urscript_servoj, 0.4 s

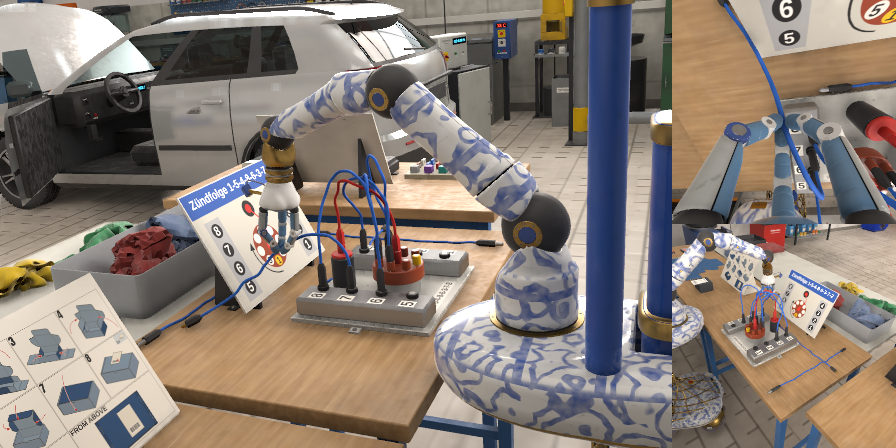R joints 5 42 -15 72 15 64 107, 624 -125 989, 8 4 -100, -62 -78 -9, 4, tips 0 -10 148, 9 5 147, -9 2 147. Torso joints 542. Base. Camera -121 1181 1496, 40 -87 -30, -91 -39 -9
servoj([0.0954, 0.7268, -0.2539, 1.2595, 0.2587, 1.1165, 1.8611])
rq_move(249)
set_thumb([0.000, -0.010, 0.148])
set_index([0.009, 0.005, 0.147])
set_middle([-0.009, 0.002, 0.147])
set_torso([0.542])
set_base([0.000, 0.000, 0.0000])

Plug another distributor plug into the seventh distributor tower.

servoj([0.0737, 0.6614, -0.1989, 1.3461, 0.2219, 1.0983, 1.6820])
rq_move(255)
set_thumb([0.000, 0.004, 0.140])
set_index([-0.008, -0.004, 0.137])
set_middle([0.007, -0.005, 0.137])
set_base([0.000, 0.000, 0.0001])
